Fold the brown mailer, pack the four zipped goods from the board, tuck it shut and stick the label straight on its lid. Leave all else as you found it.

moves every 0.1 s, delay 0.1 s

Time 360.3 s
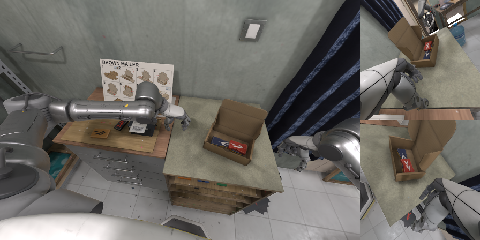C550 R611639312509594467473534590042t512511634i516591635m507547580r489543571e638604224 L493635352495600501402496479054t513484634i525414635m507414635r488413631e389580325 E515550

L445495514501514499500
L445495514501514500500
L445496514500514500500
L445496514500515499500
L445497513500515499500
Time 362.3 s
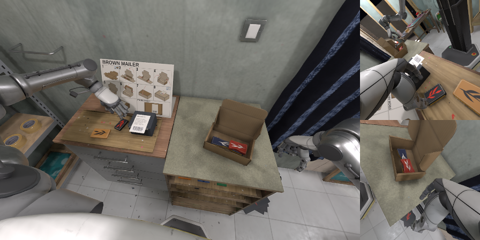C550 R612639312509594467473534590042t512511634i516591635m507547580r489543571e638604224 L417641379503600505410500544054t513484634i525414635m507414635r488413631e370560313 E515550

hold
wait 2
L501499499
hold
hold
L500512499
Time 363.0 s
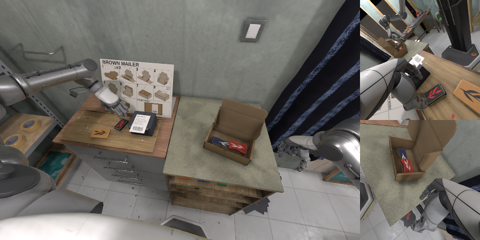C550 R612639312509594467473534590042t512511634i516591635m507547580r489543571e638604224 L418641379503600505410500544054t513484634i525414635m507414635r488413631e370560313 E515550

L501525499
L501530499
L500528500
L500524499
L501520498t500498500i500502500m500502500r500502500
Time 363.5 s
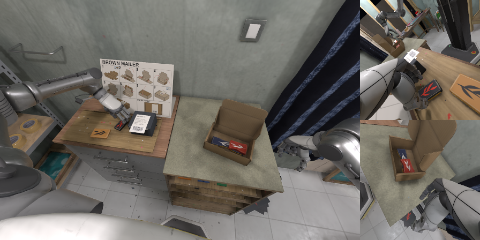C550 R612639312509594467473534590042t512511634i516591635m507547580r489543571e638604224 L418652379503600505410500544054t513484634i525414635m507414635r488413631e373567314 E515550

L500515498i500501500m500501500r500504500
L500511499t500493500i500504500m500502500
L500505499t500498500i500502500m500502500r500502500
L501501499t500496500i500503500
Lt500493499i500506500m500503500r500506500
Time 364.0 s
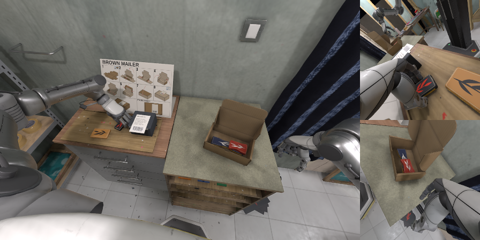C550 R611639312509594467473534590042t512511634i516591635m507547580r489543571e638604224 L418660379503600505410500544047t514480634i525417635m506416635r488417631e375572315 E515550

Lt501489498i499507499m500504499
Lt500490498i499508499m500504499r500506500
Lt500492499i499508499m500504500r500505500
Lt500494499m500503500
Lt500495499i500506499m500503500r500504500
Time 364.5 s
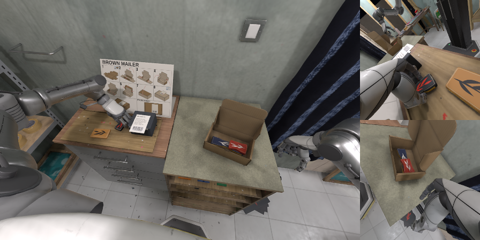C550 R611639312509594467473534590042t512511634i516591635m507547580r489543571e638604224 L418660379503600505410500544033t515471633i524422635m506421634r488423631e375572316 E515550

Lt500494499i500506499m500504499r500504500
Lt500495499i500506499
Lt500495499m500503500
Lt500495499i500506499r500503500
L499498499t500494499m500502500
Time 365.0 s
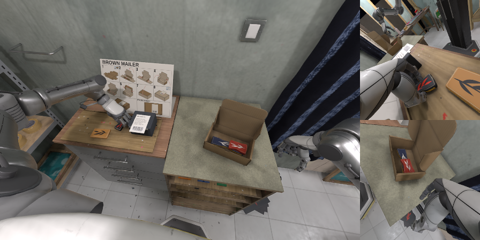C550 R611639312509594467473534590042t512511634i516591635m507547580r489543571e638604224 L418660379503600505410500544027t516469633i525425634m506425634r488427632e375572315 E515550

L499490499t500494499m500502500r500503500e499492502
L500479498t500494499i499505500m500502500
L501471497t500494499m500502500r500503499
L502465494t500494499i500505500m500502500
L505456490t500494499i500505499m500503500r500503500
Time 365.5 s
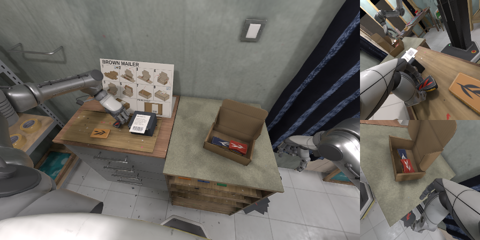C550 R611639312509594467473534590042t512511634i516591635m507547580r489543571e638604224 L418651378502600506410500544021t516466633i524429635m506428635r488429631e373567314 E515550

L511452485499499500500t500494499i500505499r500503500
L525458483499494500500t500493499i500505499m500503500r500504500e490473491
L539468483499490500500t500493498m500503499e495478496
L548479483499488501500t500493498i500505499m500503499r500503500
L553486484499487501500t500494498r500503500
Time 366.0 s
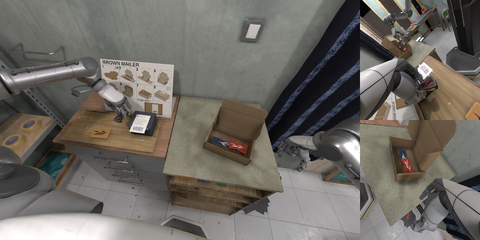C550 R612639312509594467473534590042t512511634i516591635m507547580r489543571e638604224 L430631371501600505406499535016t516464633i525432635m506431635r488433632e367553310 E515550

L555492485499487500500t500495499
L555497485499488500500t500496499i499503499
L555501484499487500500t500497499m500501500
L556503485500485500500t500498500i500502500
L556505484499484500500t500499500i500501500e517517518
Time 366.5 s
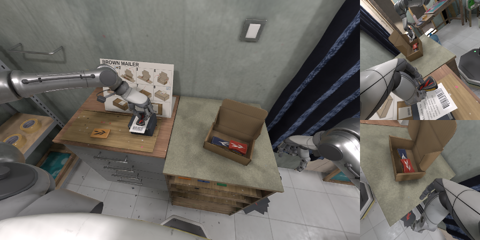C550 R611639312509594467473534590042t512511634i516591635m507547580r489543571e638604224 L459629363497600503401497511016t516465633i524433635m506431635r488434632e370553313 E515550

L556506484499485500500t500499500
L556507484500486500500r500502499
L555508484500486500500t500499500i500501500
L555508485500486500500
L555509484500486501500t500499500
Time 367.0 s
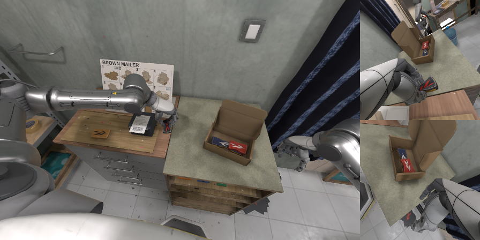C550 R611640312509594467473534590042t512511634i516591635m507547580r489543571e638604224 L488633355495600500401495484020t516467634i525431635m506432635r488435631e381567323 E515550

L555509484500486501500m500500501
L555508484500486500500
L554507482500486500500
L553505480501486500500r500502500
L552503478502485499500
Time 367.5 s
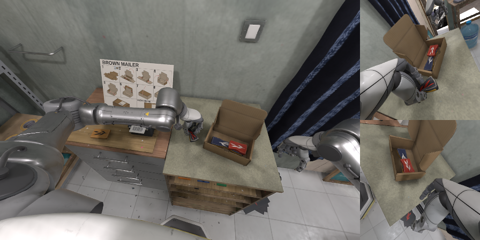C550 R611640312509594467473534590042t512511634i516591635m507547580r489543571e638604224 L516637346494600497409493460021t515468634i525431635m506431636r488435631e405589331 E515550

L552501477502485499500
L551500475501486499500e561525500
L549500477501486498500e560520498
L543501486502484498500
L534501497502482498500
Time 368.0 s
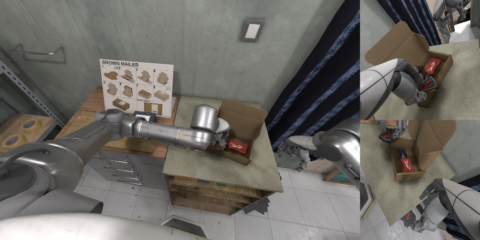C550 R611639312509594467473534590042t512511634i516591635m507547580r489543571e637604224 L543637335497600497423495436021t515468634i525431635m506432636r488436632e436604331 E515550

L520502509502482498500
L508504519502481499500
L501504525502480499500
L499504525502482499500
L499502515502490499500
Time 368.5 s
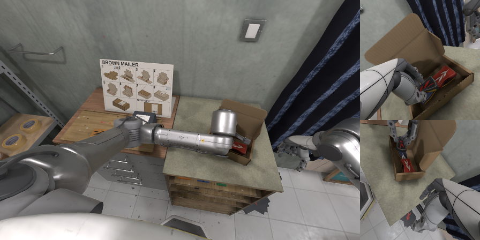C550 R611639312509594467473534590042t512511634i516591635m507547580r489543571e637604224 L552639343499600499450499413021t515468634i525431635m506432636r488436632e452609327 E515550

hold
hold
hold
hold
hold
L498499500
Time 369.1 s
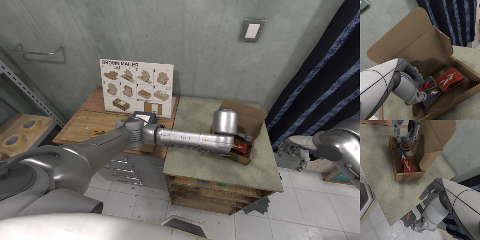C550 R611639312509594467473534590042t512511634i516591635m507547580r489543571e637604224 L552640345500600500455500411021t515468634i525431635m506432636r488436632e453610327 E515550

hold
L498499499
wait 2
L500513502500499500500e500501499
L502527505
L502530505
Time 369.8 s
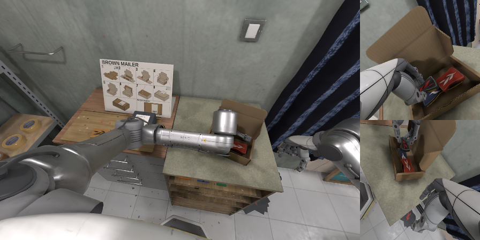C550 R611639312509594467473534590042t512511634i516591635m507547580r489543571e637604224 L552644346499600500455500410021t515468634i525431635m506432636r488436632e453611326 E515550

L501527504
L500521502
L499514500
L498507499t500502500i500498500m500497500r500496500
Lt499508500i500491500m500491500r500489500
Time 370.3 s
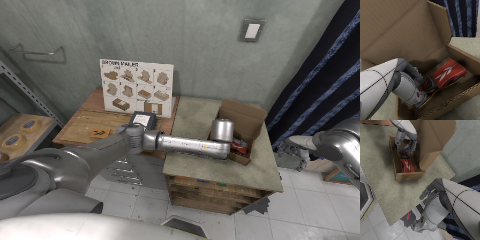C550 R611639312509594467473534590042t512511634i516591635m507547580r489543571e637604224 L553655348499600500456500410021t515469635i525431635m506432636r488436632e453614323 E515550

Lt498511500i500487500m500487500r501487500
Lt498510500i500488500m500489500r501488499
Li500494500r500490499
hold
hold
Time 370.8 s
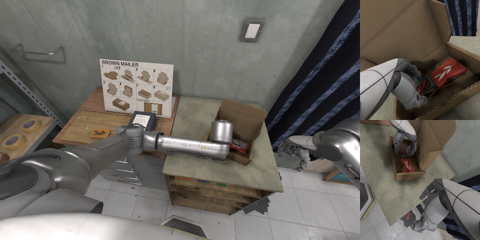C550 R611639312509594467473534590042t512511634i516591635m507547580r489543571e637604224 L552656348500600500456500410047t513481635i525417636m506418636r489420631e452614323 E515550

hold
hold
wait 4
L498483498e501493506
L498467496e502488510
L497464491499503500500e502488510
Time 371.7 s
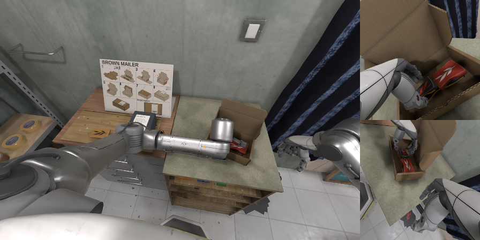C550 R611639312509594467473534590042t512511634i516591635m507547580r489543571e637604224 L552651348500600501456501410048t513482635i525417636m506418636r488417631e452614323 E515550

L497469486499506500500e499490509
L496478479499512501500t500503500i500496500m500496500r500496500
L496487473499517502500t499506500i500493500m500493500r500493500
L494492473498519501500t499509499i500490500m500490500r500490500
L489493478498519501500t498511499i500489500m500489500r500489500
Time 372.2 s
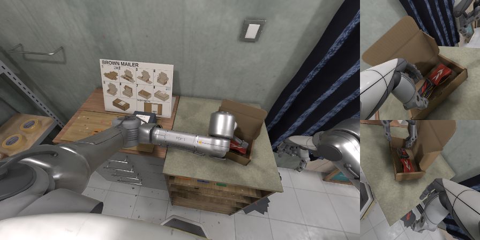C550 R611639312509594467473534590042t512511634i516591635m507547580r489543571e637604224 L551639336498600499436498423059t512487635i525411636m507411636r488410631e449609328 E515550

L473494492498518501500
L458496506498517501500
L450498516498515501500e442478509
L448499520499514502500
L448499522499514502500
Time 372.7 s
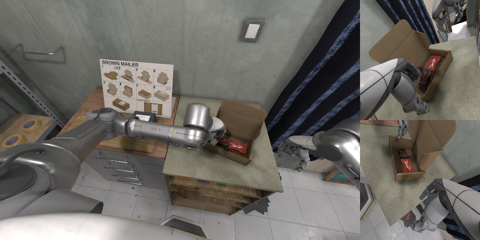C550 R611639312509594467473534590042t512511634i516591635m507547580r489543571e638604224 L531637339495600498416495446075t511495634i525403636m507403636r488403631e424600332 E515550

L447499520498513501500
L446497516498505501500
L445496513499496501500
L445496509499490501500
L445496506499487501500
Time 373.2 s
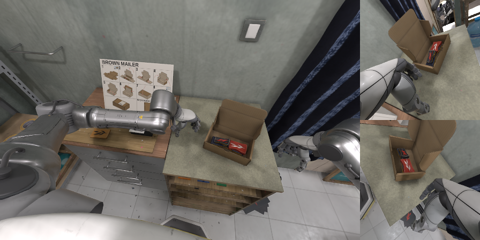C550 R611639312509594467473534590042t512511634i516591635m507547580r489543571e638604224 L505636347494600497413493452075t511495634i525403636m507403636r488402631e400590328 E515550

L445495504499486501500
L445495504499486501500e458476475
L445495504498486501500
L445495504498486501500
L445496504499486502500
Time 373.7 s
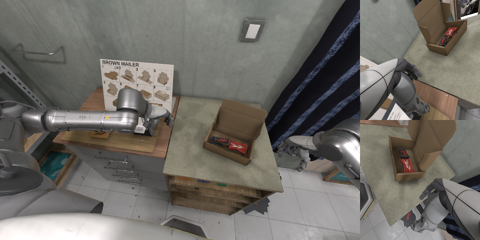C550 R611639312509594467473534590042t512511634i516591635m507547580r489543571e638604224 L476634350494600492428491431075t511495634i525403636m507403636r488402631e377579314 E515550

L445497504499486502500
L444497504499486501500
L445498504499486501500
L445500504499486501500
L445501504499486501500
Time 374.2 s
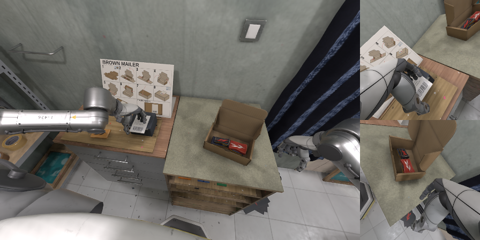C550 R612639312509594467473534590042t512511634i516591635m507547580r489543571e638604224 L444633353495599488451488414075t511495634i525403636m507403636r488402631e358557294 E515550

L445501504499486501500
L445501504499486502500
L445503504499486502500
L445504504499486501500
L445504504499486501500
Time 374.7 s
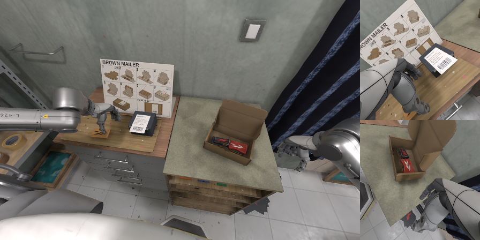C550 R612639312509594467473534590042t512511634i516591635m507547580r489543571e638604224 L417634356497599486472485405075t511495634i525403636m507403636r488402631e354541285 E515550

L446506507499486501500
L453512514501489501500
L462517519502493501500
L478513514502497501500
L493505505
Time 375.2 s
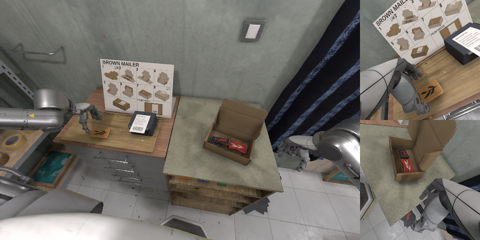C550 R612639312509594467473534590042t512511634i516591635m507547580r489543571e638604224 L392641363499599485491485401075t511495634i525403636m507403636r488402631e354537281 E515550

hold
hold
hold
hold
hold
L502499499
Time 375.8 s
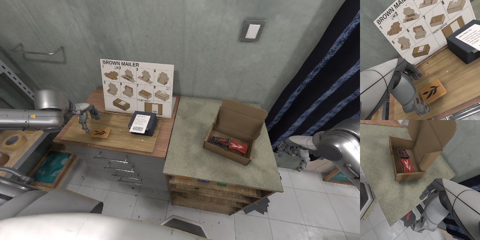C550 R612639312509594467473534590042t512511634i516591635m507547580r489543571e638604225 L392641363499599486491486401075t511495634i525403636m507403636r488402631e353537282 E515550

hold
hold
hold
L500512498502500500500e499513501
L500525498505500499500e497527498
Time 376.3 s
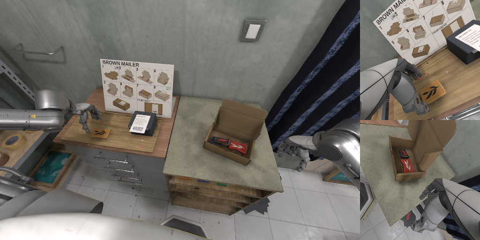C550 R612639312509594467473534590042t512511634i516591635m507547580r489543571e638604224 L392641363499599486491486401075t511495634i525403636m507403636r488402631e353538282 E515550

L499530498505500499500e496532496
L499528498505501500500
L500524498504501500500
L500521498504500500500t501497500i500501500m500502500r500503500
L500516498t501494500i500504500m500505500r500506500
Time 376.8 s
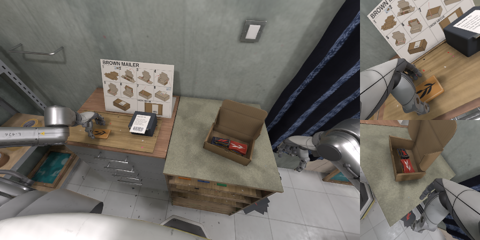C550 R612640312509594467473534590042t512511634i516591635m507547580r489543571e638604224 L392657363499600494490494401075t511495634i525403636m507403636r488402631e352556279 E515550

L501511498502500500500
L501505499502500500500i500504500m500504500
Lt500497500i500501500m500501500
Lt500493500i500503500m500502500
Lt500492500i500504500m500503500r500504500
